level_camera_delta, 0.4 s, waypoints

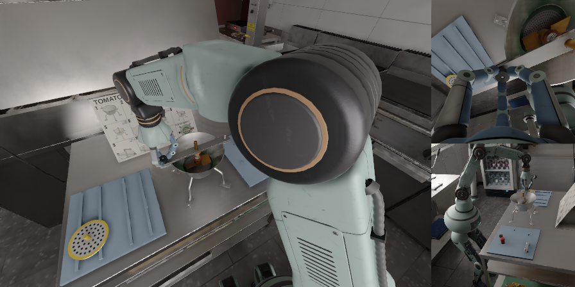R -174 422 350, 0 100 0, 87 0 -50, 20, tips 0 -17 146, 13 9 146, -20 9 146. Base. Camera 632, 0 71 70, 100 0 0

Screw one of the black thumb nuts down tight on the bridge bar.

R501499498500495500502t500498500i502501500m498501500 B500500500
